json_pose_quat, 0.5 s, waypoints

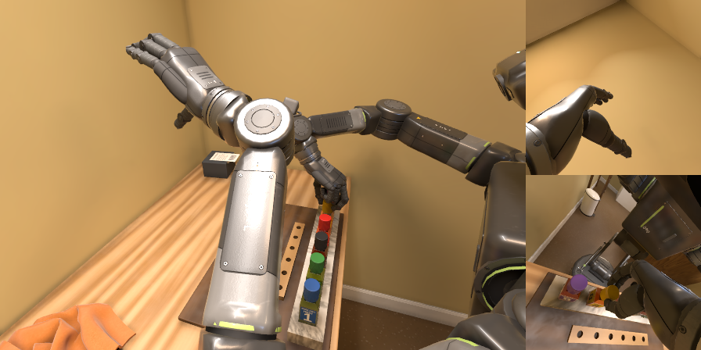R 436 -49 142, 1 0 -100, -99 -11 -1, 23, tips 15 28 124, 24 67 125, 6 67 125, -10 40 65, -21 40 59. L 604 275 488, 94 0 -34, -34 0 -94, 96, tips 15 12 123, 21 -106 124, 4 -106 125, -13 -107 122, -28 -104 102. Camera 199 528 574, 55 -68 -49, -78 -62 -2
{"right": {"position": [0.436, -0.049, 0.142], "rotation": [0.001, -0.745, 0.668, -0.003], "gripper": 0.023, "thumb": [0.015, 0.028, 0.124], "index": [0.024, 0.067, 0.125], "middle": [0.006, 0.067, 0.125], "ring": [-0.010, 0.040, 0.065], "little": [-0.021, 0.040, 0.059]}, "left": {"position": [0.604, 0.275, 0.488], "rotation": [0.406, -0.579, 0.579, -0.406], "gripper": 0.096, "thumb": [0.015, 0.012, 0.123], "index": [0.021, -0.106, 0.124], "middle": [0.004, -0.106, 0.125], "ring": [-0.013, -0.107, 0.122], "little": [-0.028, -0.104, 0.102]}}

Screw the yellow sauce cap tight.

{"right": {"position": [0.436, -0.050, 0.141], "rotation": [0.002, -0.350, 0.937, -0.003], "gripper": 0.008, "thumb": [0.016, 0.041, 0.122], "index": [0.023, 0.061, 0.123], "middle": [0.006, 0.061, 0.123], "ring": [-0.010, 0.040, 0.060], "little": [-0.020, 0.041, 0.055]}, "left": {"position": [0.604, 0.274, 0.488]}}
